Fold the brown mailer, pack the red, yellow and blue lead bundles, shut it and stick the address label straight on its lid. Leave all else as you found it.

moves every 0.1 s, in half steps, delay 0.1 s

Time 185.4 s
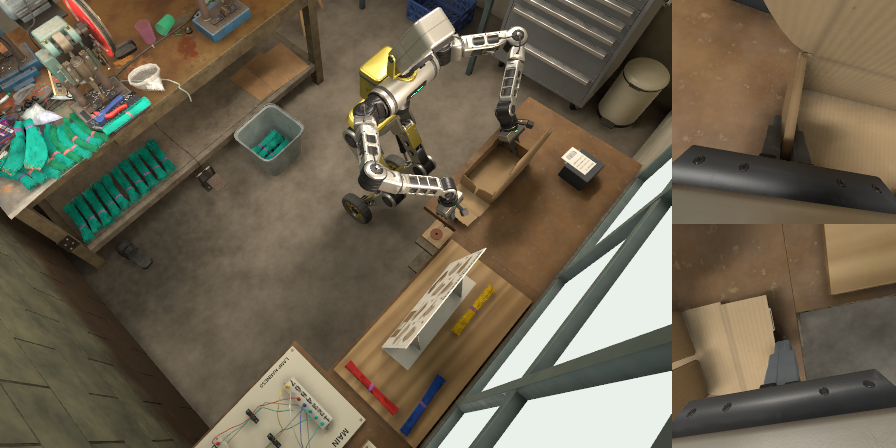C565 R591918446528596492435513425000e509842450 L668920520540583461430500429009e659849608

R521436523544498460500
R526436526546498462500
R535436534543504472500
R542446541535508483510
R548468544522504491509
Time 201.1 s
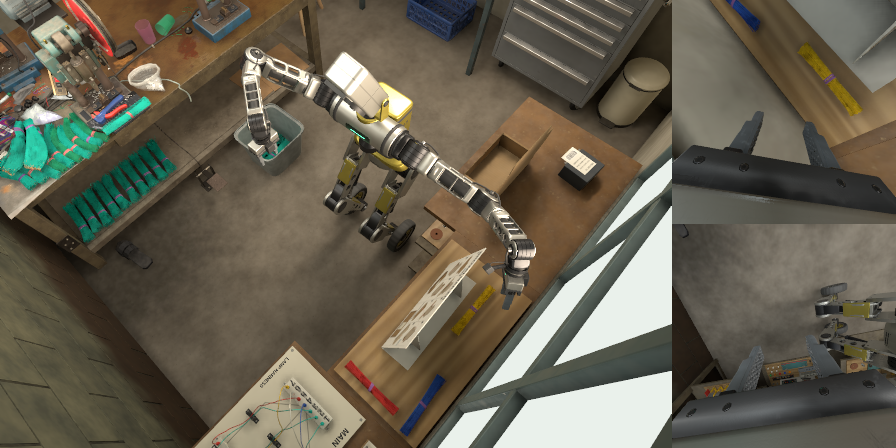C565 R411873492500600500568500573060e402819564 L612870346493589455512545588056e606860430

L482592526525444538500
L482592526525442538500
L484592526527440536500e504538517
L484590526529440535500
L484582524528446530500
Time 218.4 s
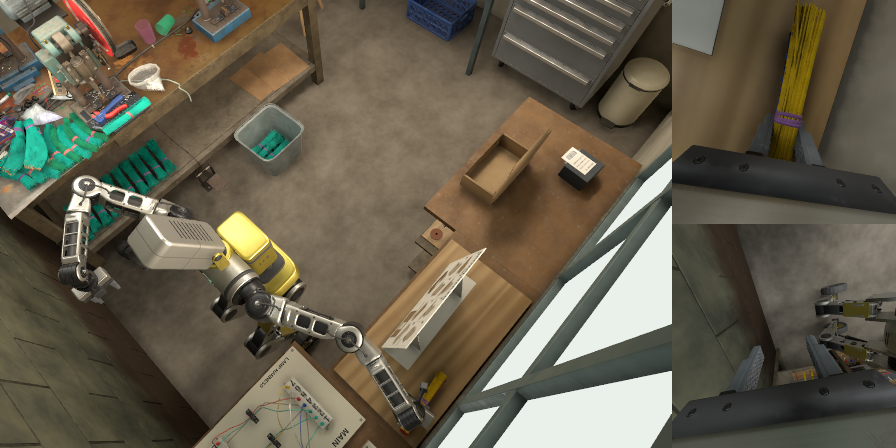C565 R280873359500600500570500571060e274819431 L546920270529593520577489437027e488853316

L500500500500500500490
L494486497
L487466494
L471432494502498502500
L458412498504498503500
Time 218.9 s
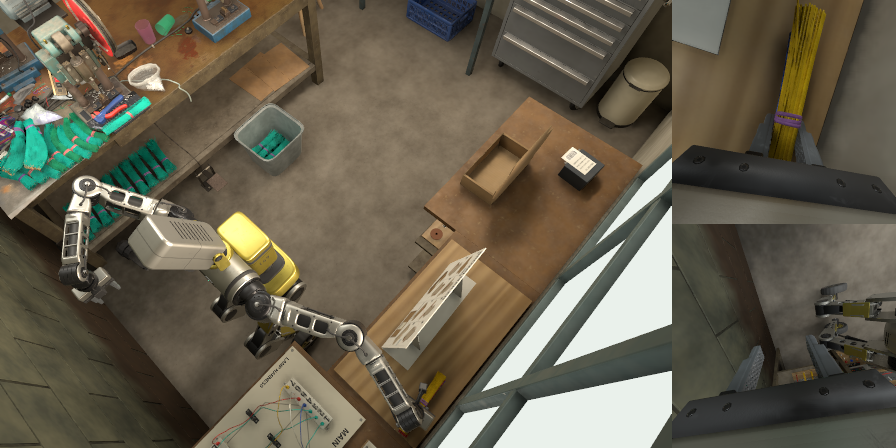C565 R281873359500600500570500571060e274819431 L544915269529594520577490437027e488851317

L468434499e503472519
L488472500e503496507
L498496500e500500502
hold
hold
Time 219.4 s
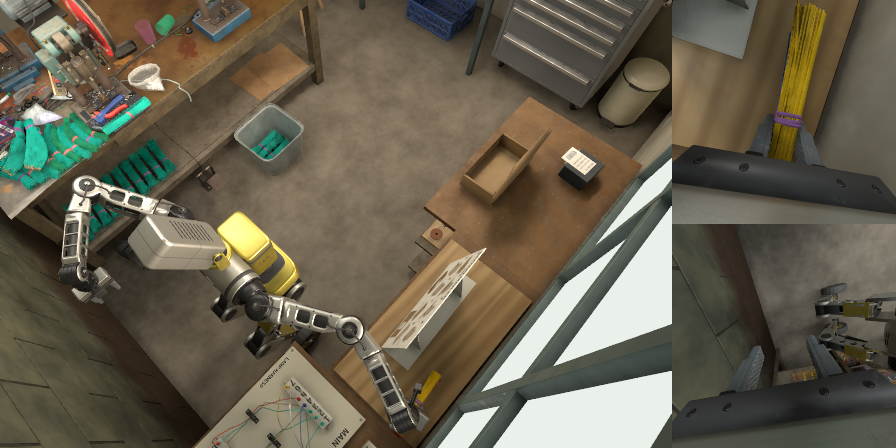C565 R281873359500600500570500571060e274819431 L539905269528594522578491438027e489845320

hold
hold
L454472495502498502500
L406444492505496505500
L384430493507496507500
L384432493505496509500
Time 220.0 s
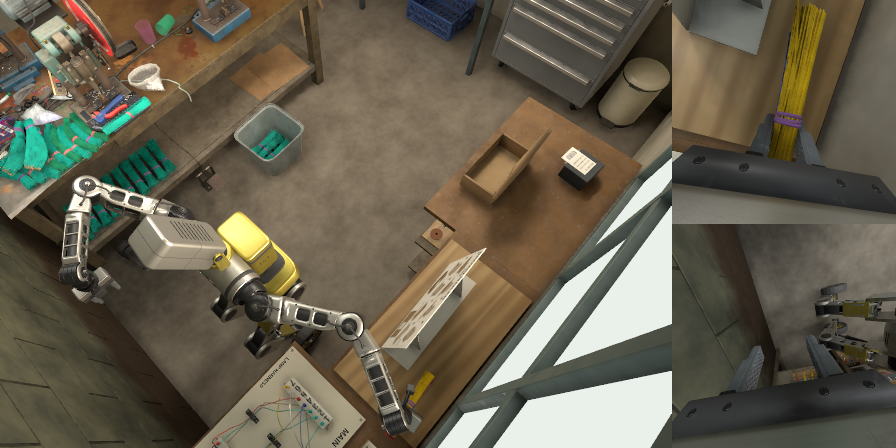C565 R281872359500600500570500571060e274819431 L530900268526594523579493439027e489841322

L386436491501496508500e489446508
L382440489497498510500e486444510
L376444488488500512500
L375448485480500513500
L375452485474500512500
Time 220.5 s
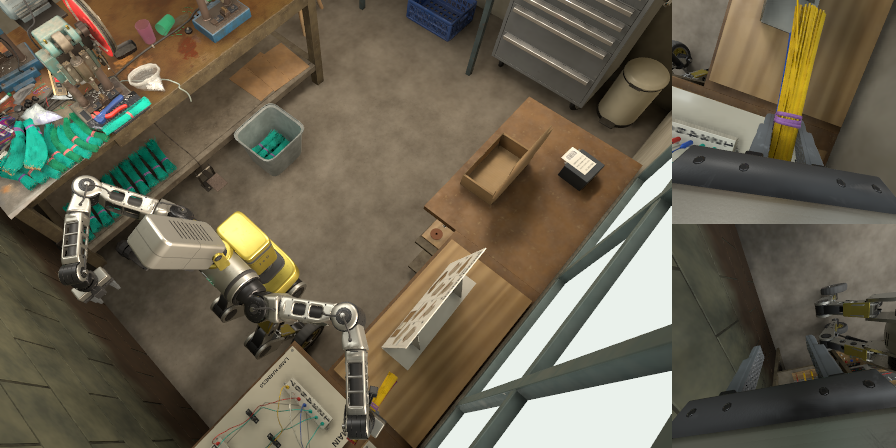C565 R280873359500600500571500571060e274819431 L499884265518596521580498440027e487830326

L375456485476504515500
L371462487481520517500
L368468490487540520500e503520482
L366474492491556521500
L365478494491562521500
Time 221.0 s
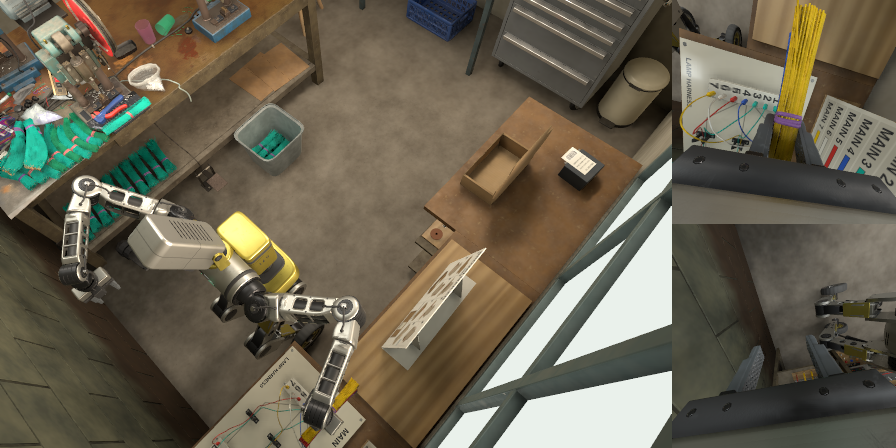C565 R280873359500600500570500571060e274819431 L465874261505600501571497430027e487831328

L365480494489564519500
L363480496485564518500
L363480496483564518500
L365482498481564517500
L364484504478564515500
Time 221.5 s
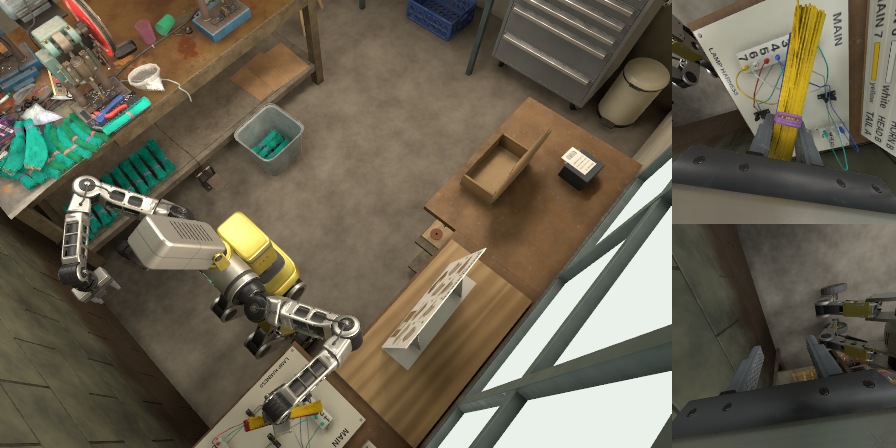C565 R280873359500600500570500571060e274819431 L430869260487599492522495403027e485838313

L365488512478562513500e460540415
L371496525485552504500e437556394
L377504538493538495500
L385512552498528488500
Re500500498 L392516563500524484500e361550398
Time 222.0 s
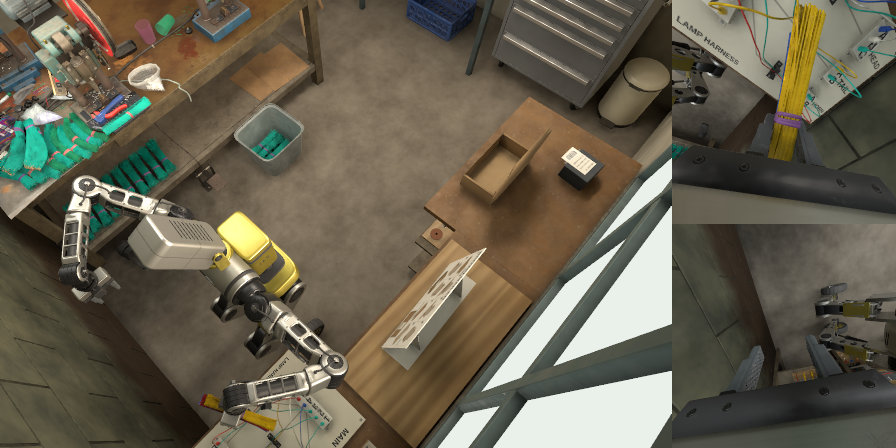C565 R280873359500600500570500571060e274819431 L396868265476596487474481405027e470850288

Re500500498 L395518569501524482500e366512425
Re500500500 L397518570501524482500e373482445
Re500500500 L396520572503522482500e378464462
L396520572502522484500e378450476
L399520570502522484500e380438490
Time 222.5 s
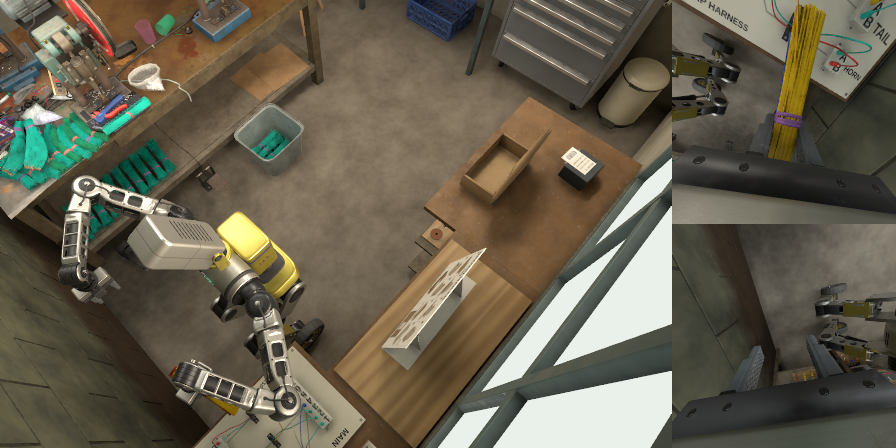C565 R280873359500600500570500571060e274819431 L368874282490599492451488413027e434853268

L399520570503522482500e380428504
L397520570505522482500e374430520
L403520564504520484500e382440531
L439512542501514492500e430462524
L478502515e476486511
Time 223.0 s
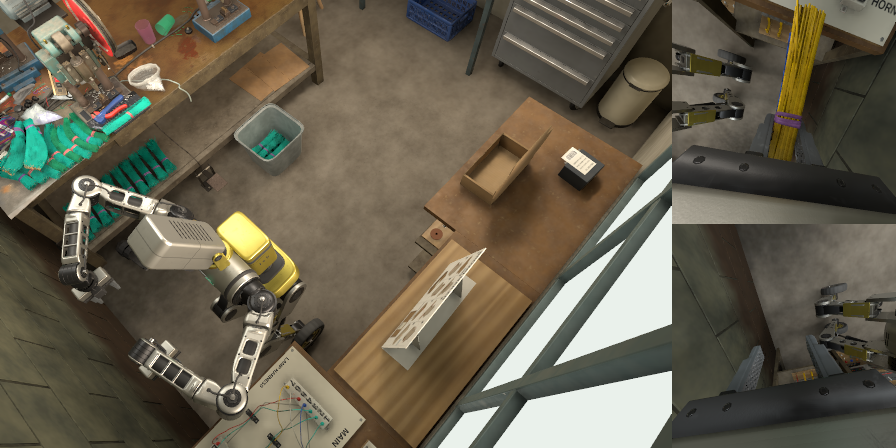C565 R280873359500600500570500571060e274819431 L341880300506600494434500425027e401836270

Le502498500
hold
hold
B497500500
B493500501
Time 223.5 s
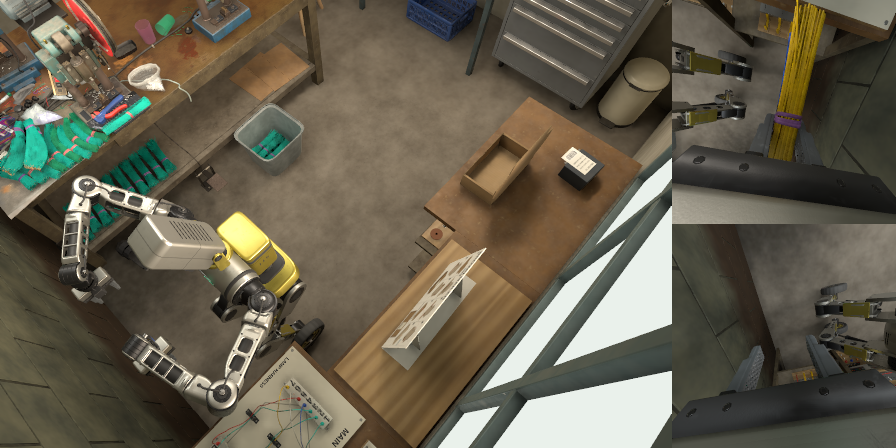C565 R280873359500600500570500571060e274819431 L338880302506600494432500426027e398834272

B488500501
B483500502
B479500502
B474500503
B469500503
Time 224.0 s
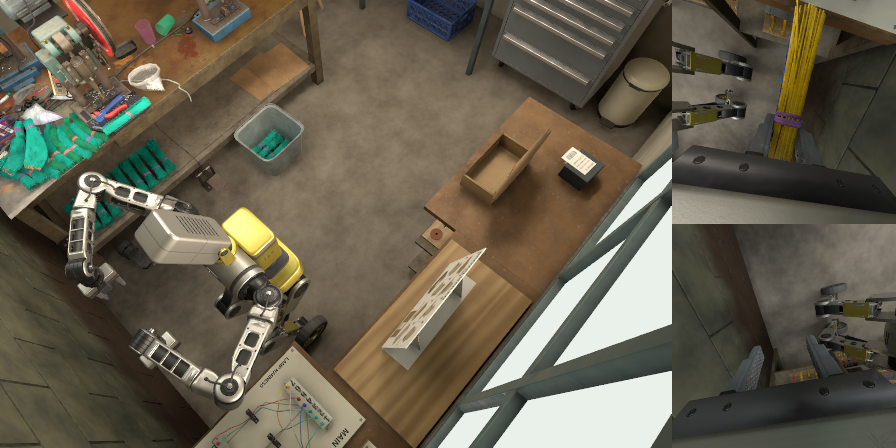C565 R285873364500600500570500571060e279819435 L343880307506600494433500426027e403834277

B465500504
B461500504
B456500505
B452499505
B449499506
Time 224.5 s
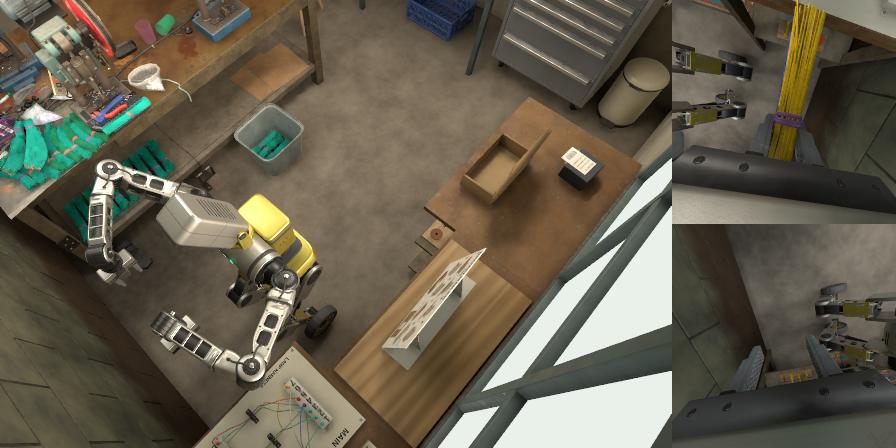C565 R299873376500600500569500572060e291819448 L358880320506600494434500425027e419834291

B445500506
B442500506
B439500507
B436499507
B433499507
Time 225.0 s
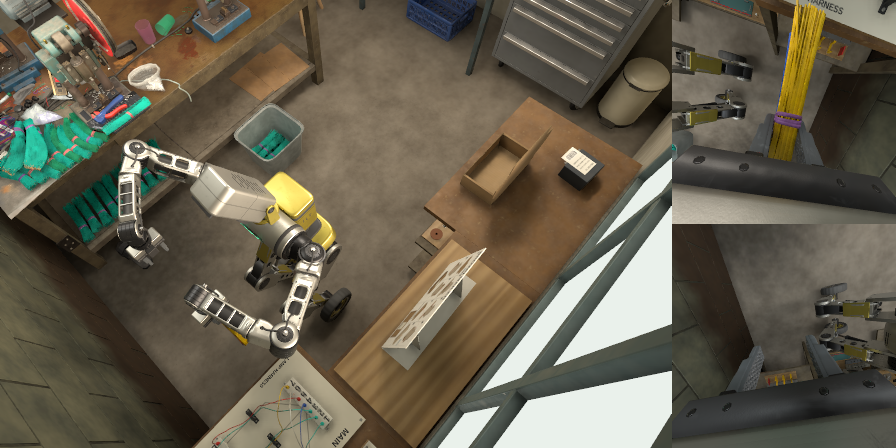C565 R320873396500600500567500574060e311819467 L380880341506600494436500423027e441834313

B431500507
B429500508
B427500508
B426499508
B425499508
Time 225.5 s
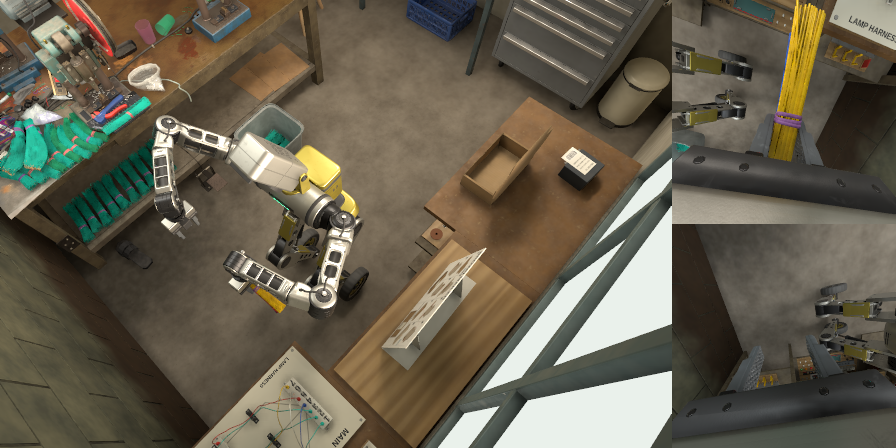C565 R346873421500600500565500576060e334819492 L407880368507600495438500422027e469834342

B424499509
B423500509
B423500508
B424499508
B424499508
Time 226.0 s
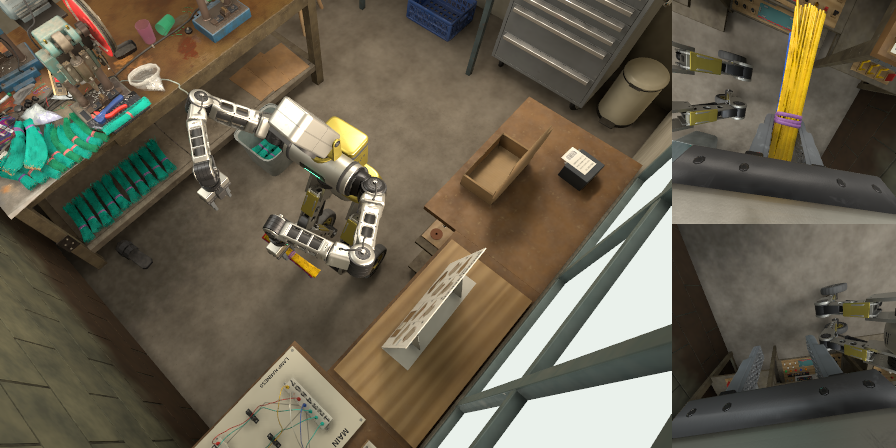C565 R373873449500600500563500578060e359819519 L436880398507600495440500420027e499834374

B425499508
B426500508
B427500508
B429500508
B431499508
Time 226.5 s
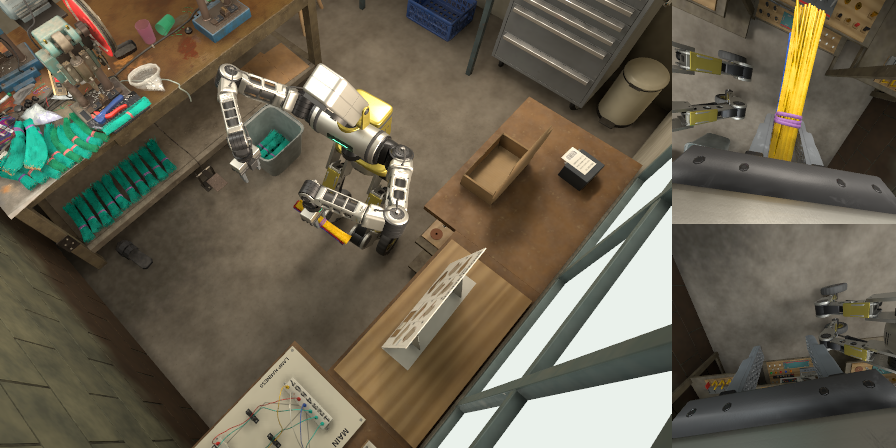C565 R399873477500600500561500580060e383819548 L463880428507600495443500418027e527834406

B433499507
B436499507
B439500507
B442500506
B445500506
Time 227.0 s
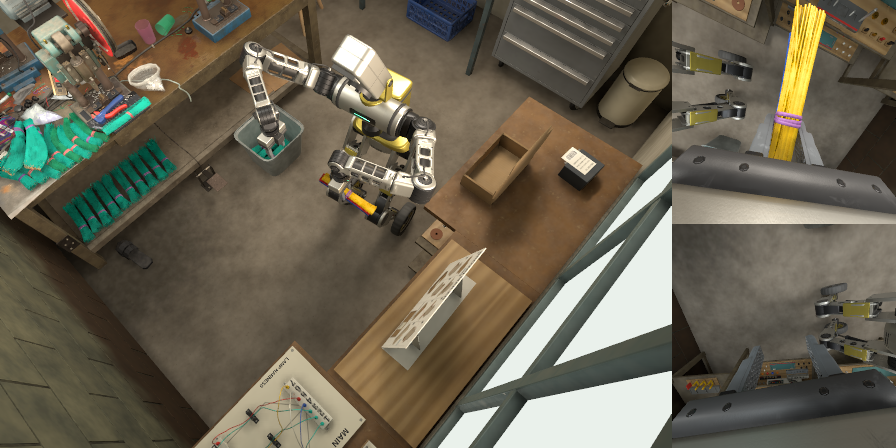C565 R421873503500600500558500581060e403819573 L487880456507600495445500416027e550834435

B448500506
B452500505
B456500504
B460499504
B465499504
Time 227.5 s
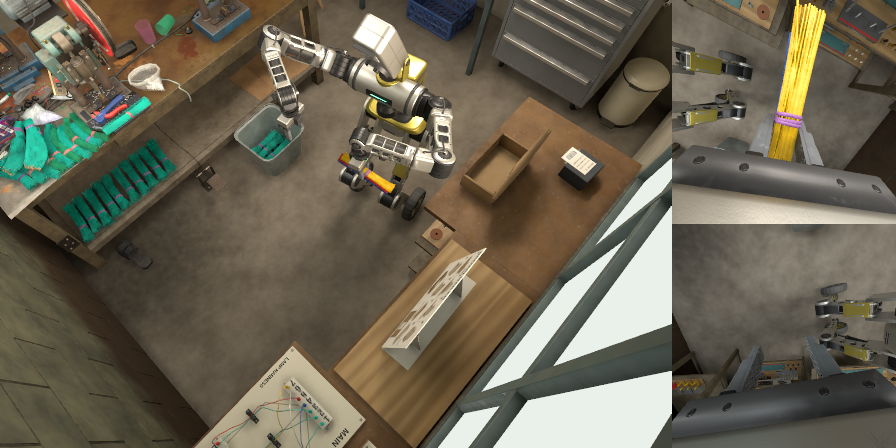C565 R437873523500600500557500582060e418819593 L504880477507600495447500415027e568834458

B469500504
B474500503
B478500502
B483500502
B488500501
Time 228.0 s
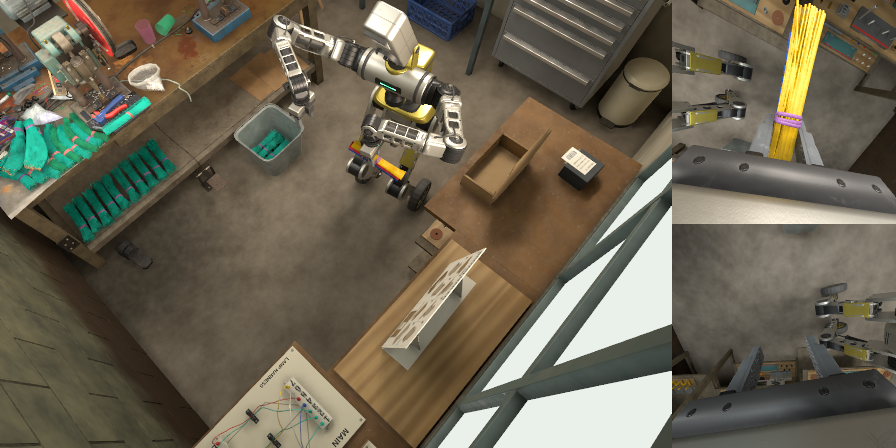C565 R446873535500600500556500583060e426819604 L514880490507600495448500415027e578834471

B493500501
hold
B500500505
B501500512
B500500520
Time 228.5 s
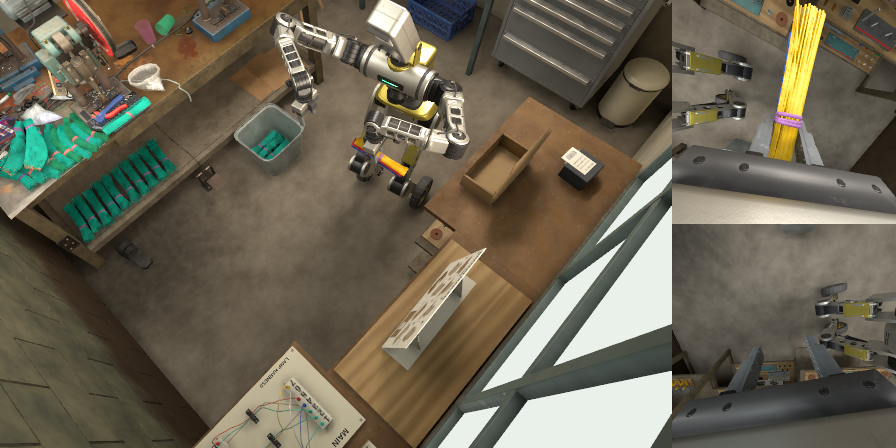C565 R448873537500600500555500583060e428819606 L516880493507600495448500414027e581834474

B500500528
B500500535
R500500498 L502498500 B500500542
B499500548
B500500555
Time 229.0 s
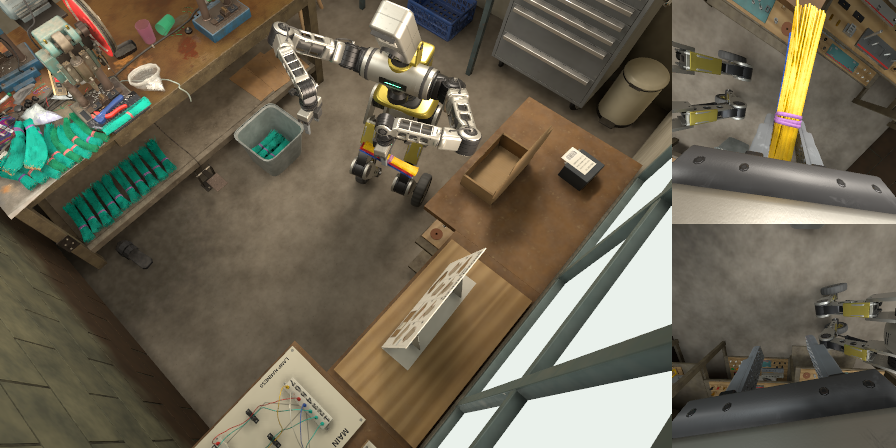C565 R454873526500600500546500589060e426819593 L527880490508600496458500409027e593834479

R502500500 B500500561
B500500566
B500500570
L502496500 B500500574
B500500578
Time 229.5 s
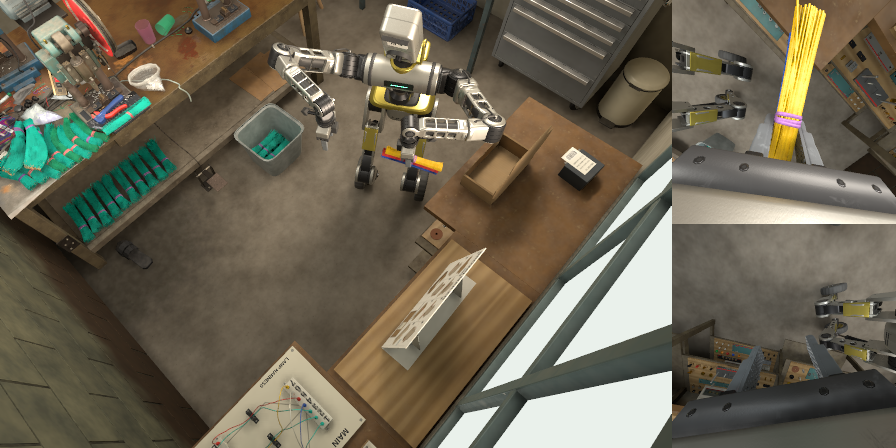C565 R471873507500600500524500597060e428819565 L550880488508600498480500402027e617834492

B500500581
B500500583
B500500585
B500500586
B500500586
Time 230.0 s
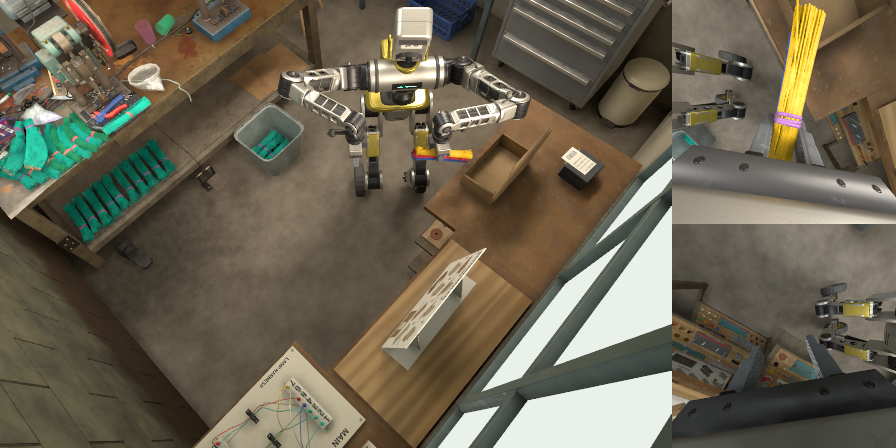C565 R498873488500600500494500600060e440819531 L579880493508600501510500401027e642834518

B500500585
B500500583
B500500581
B500500578
B500500575
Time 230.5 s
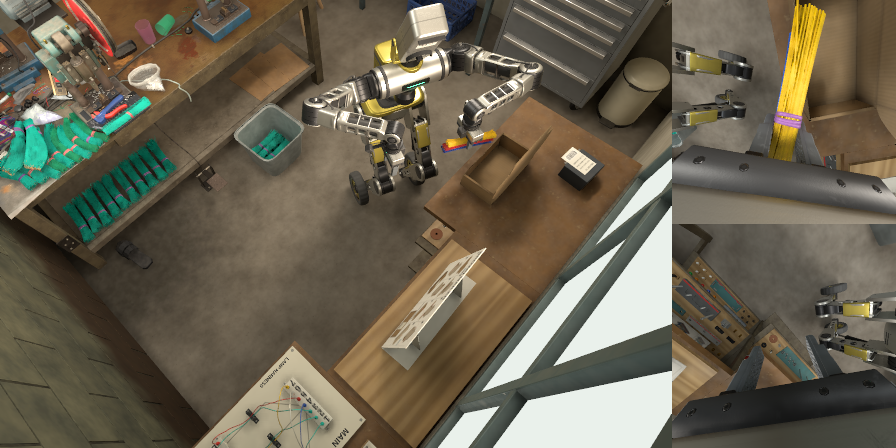C565 R531873478500600500464500593060e463819500 L606880508508600503540500408027e659834550

B500500571
B500500567
B500500562
B500500556
B500500549
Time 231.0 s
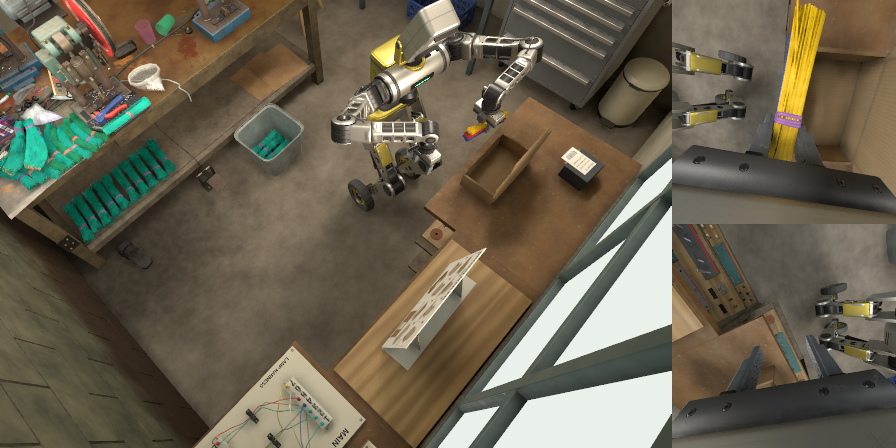C565 R560873477500600500441500581060e488819482 L625880526507600505562500422027e664834580

B500500543
B500500536
B500500529
R498500500 L498496498 B500500521
B500500513
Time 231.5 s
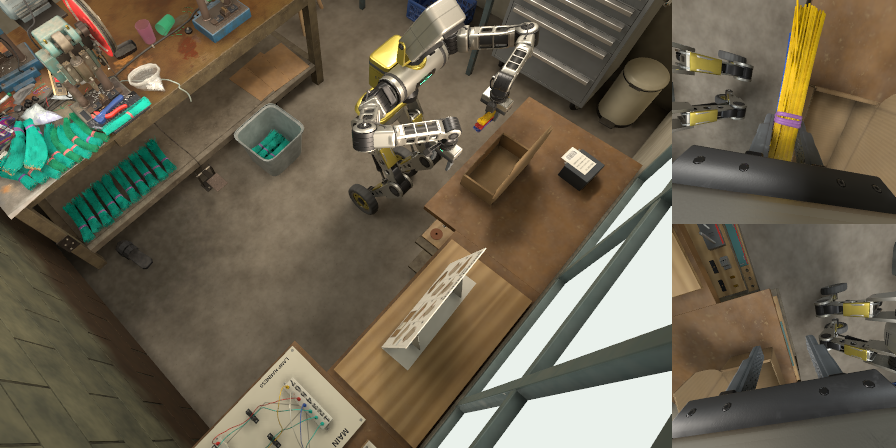C565 R576873481500600500429500571060e504819474 L633880538506600506573500432027e664834598

L498498498 B500500506
R498498500 L498498500
hold
hold
hold
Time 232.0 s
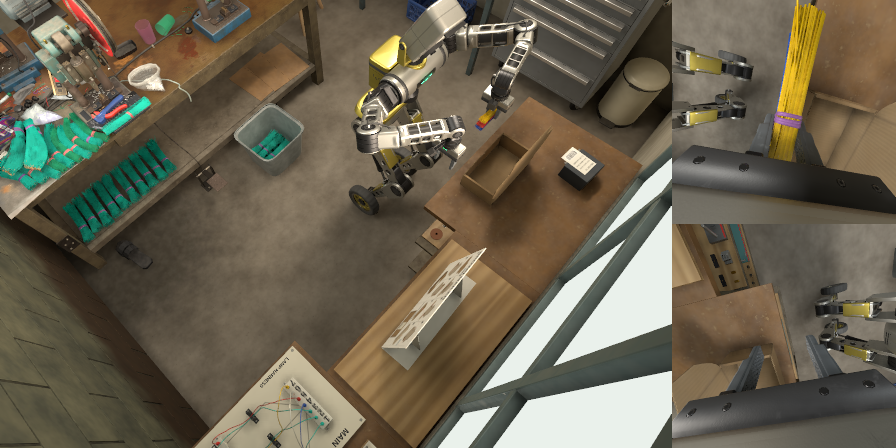C565 R578872481500600500428500569060e507819473 L634880540506600506575500434027e663834600

L505510450507502493500
L509522400514504488500
L508528376518504485500e433484369
L510528380516504484500e420488375
L512528393515504484500e416508386
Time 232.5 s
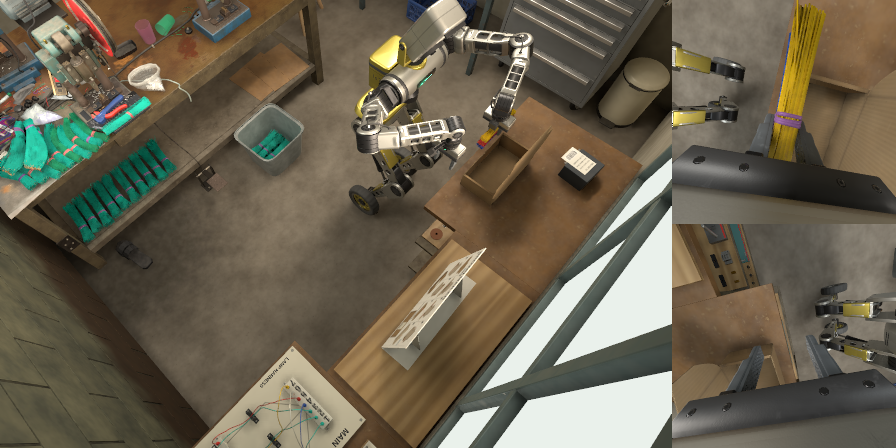C565 R578873481500600500428500569060e507819473 L636885520514598517574501432027e656833582

L513532401513504484500
L514552419510502487500
L514584444
L515612466
L511622483
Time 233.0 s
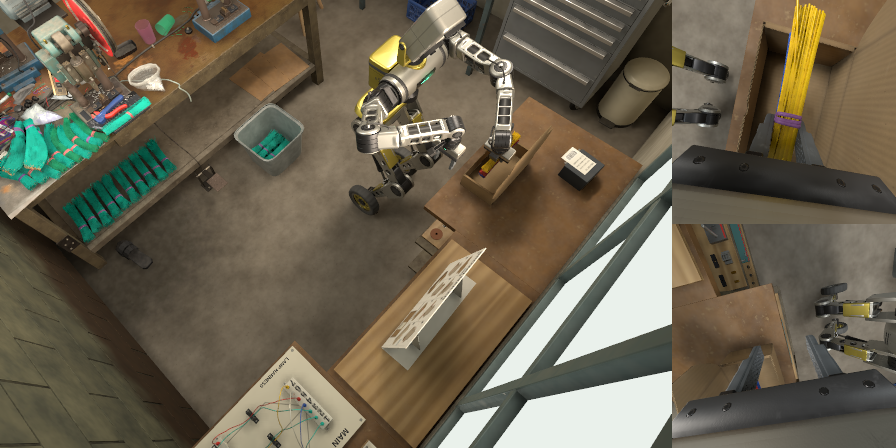C565 R578873481500600500428500569060e507819473 L639901500523594525573501431027e636842558

L505606495
L502576498
L500544500500500500517
hold
L498504502
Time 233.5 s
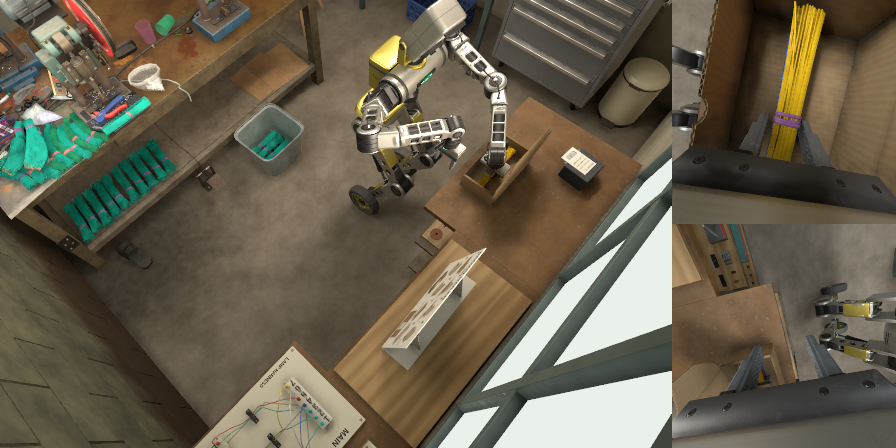C565 R578872481500600500428500569060e507819473 L640922498523594525573500431044e633855555

hold
L500474500
L502426500
L509392507498500502500
L521388521495500505500
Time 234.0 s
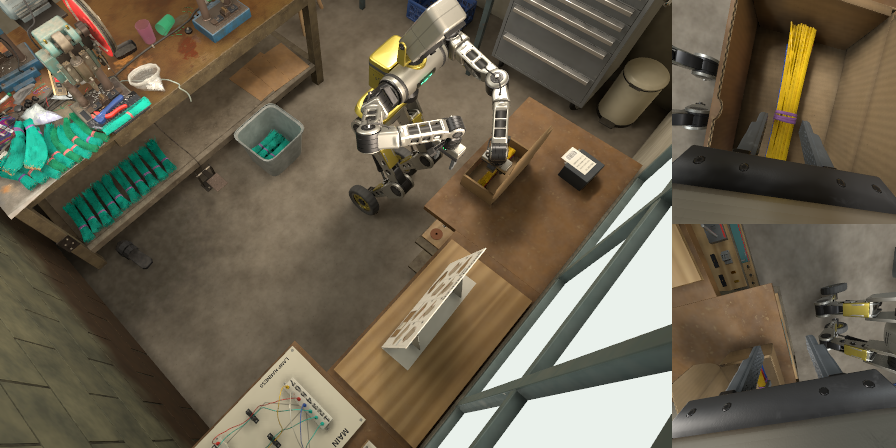C565 R578873481500600500428500569060e507819473 L641912498523594525572500431044e634852556

R522496489500500500495 L539402538490500511500
R559488470502500498500 L555420555485500516500
R587482458505500497495 L567434565481500519497
R596480454505500497500 L571438567481500521500
R596480454505500497494e594492510 L567438567483500522500
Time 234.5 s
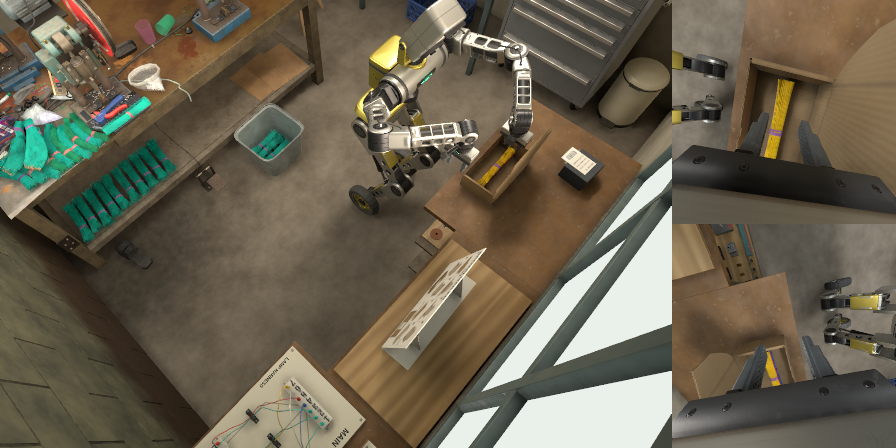C565 R591870475501600502428499569049e516818473 L654889511511599512572500431041e651837574

R596480454505500497500 L567438565483500520500
R594486451503500496497 L575440552483500518500
R591494449503500496500 L585444527485498516500
R578502451 L581458500490498511500
R558510460 L563474481497500506500
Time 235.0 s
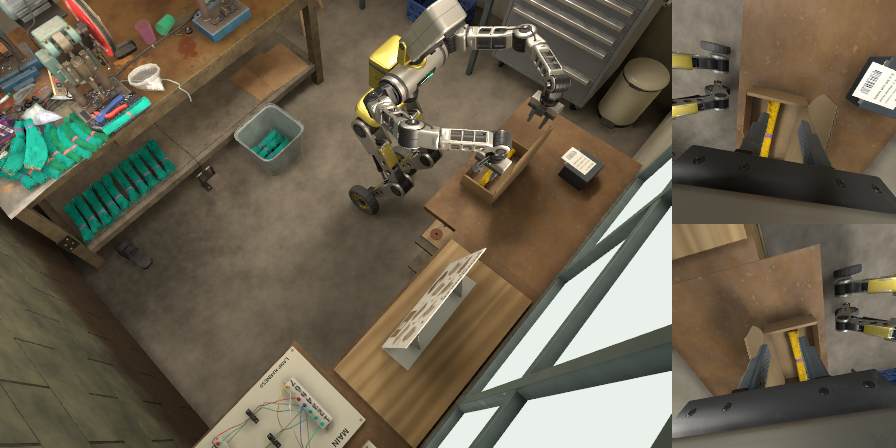C565 R616866462503600507428497569040e542820476 L674873523495600497572501431041e662834594

R541512468 L547486473
R535512469 L541490470
R534514473 L541492470500500498500
R525510483 L527496480
R509504493 L509500491
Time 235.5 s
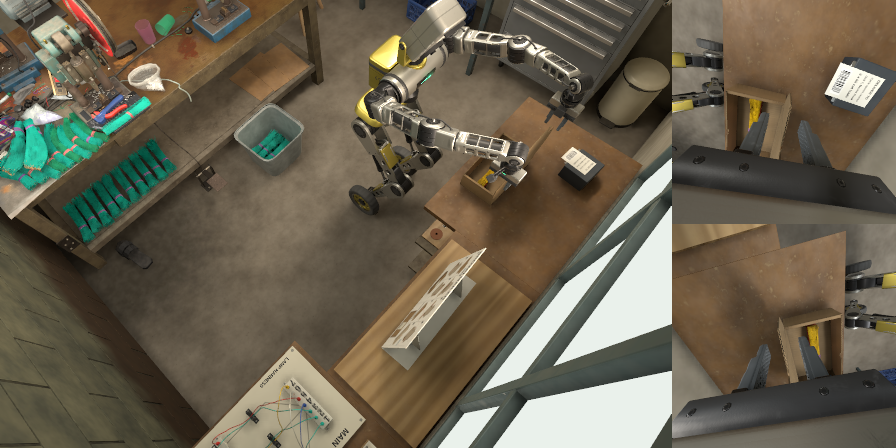C565 R626870454503600507428498569040e561827483 L686870516493600496572502431041e654833579

hold
hold
R500500498
hold
R500508502498500500490 L500508500498500498488
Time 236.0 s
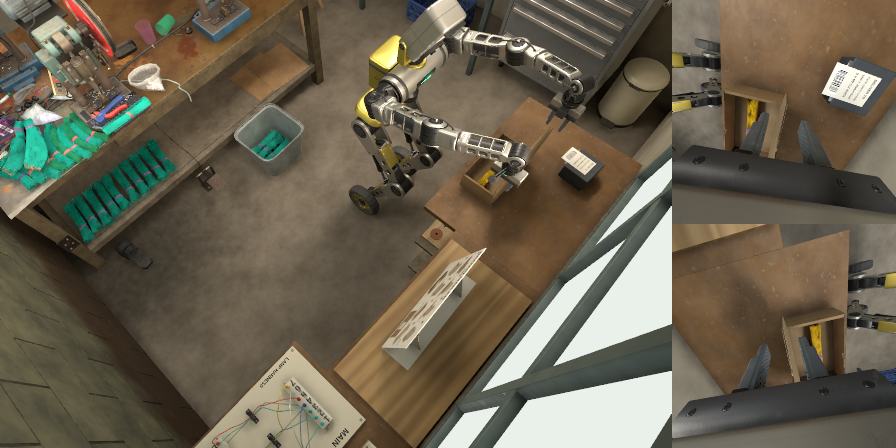C565 R627870453503600506428498569040e563829484 L687870516494600496572502431041e652833577

R495530505496502497500 L498528500497502495500
R493544505497502495494 L494544499497502495495
R495542503 L494540497
R499528504500502498486 L496528497498498500486
hold
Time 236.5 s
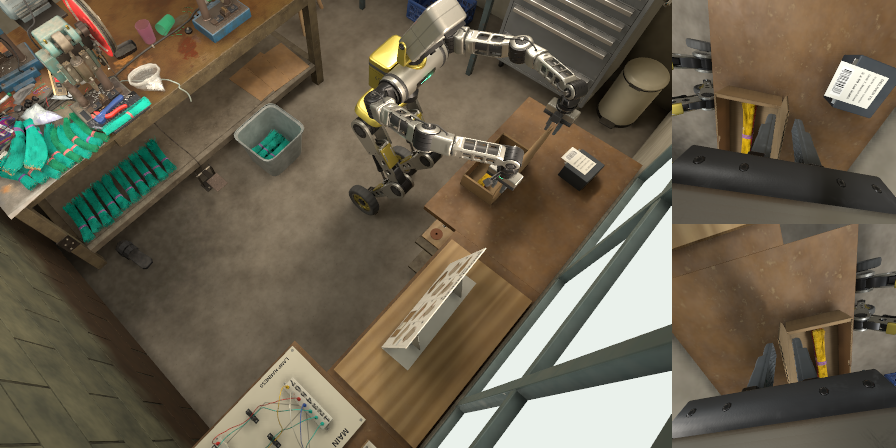C565 R626878454505600504428501570012e556829479 L686878516496600494572499430011e657836582

R497502504500510500489 L497502504500490502490
R493500509500528500500 L493498507500472502500
R490500515500548500500e476478496 L486500510500452500500
R489500523500564500500 L478500513498434500500
R490500529500578498500 L472500512498420500500e514488539
